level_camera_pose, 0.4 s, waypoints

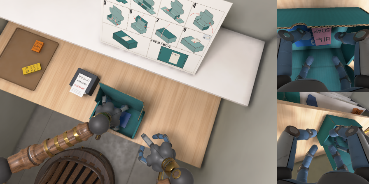R 47 994 -21, -36 83 42, -54 -56 63, 55, tips 0 -37 179, 38 0 178, 0 38 178, -37 0 179. L -140 1078 143, 6 95 31, -93 17 -32, 94, tips 0 57 179, 58 1 179, 0 -57 179, -56 0 179. Base. Camera 1134, 0 97 22, 100 0 0
R512748245464583542446444563055t500500500i500500500m500500500r500500500 L465769286506595531407517468094t500500500i500500500m500500500r500500500 B500500500

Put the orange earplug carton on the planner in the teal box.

R512748245464583543446444563056 L463754279506595531407517468094i499500500m500500499r499500500
